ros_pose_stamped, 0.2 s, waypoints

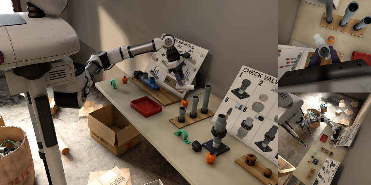R 829 18 128, 20 -36 -91, -87 -48 -1, 32. Base. Camera 38 -832 664, 47 75 -47, 85 -52 1
pose: {position: {x: 0.8293, y: 0.0184, z: 0.1285}, orientation: {x: 0.842, y: -0.497, z: 0.182, w: 0.104}}
gripper: {position: 0.0320}
base: {forward: 0.0000, left: 0.0000, turn_left: 0.000}

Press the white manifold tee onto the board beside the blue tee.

pose: {position: {x: 0.8169, y: 0.0310, z: 0.1261}, orientation: {x: 0.799, y: -0.565, z: 0.171, w: 0.120}}
gripper: {position: 0.0000}
base: {forward: 0.0001, left: 0.0000, turn_left: 0.000}
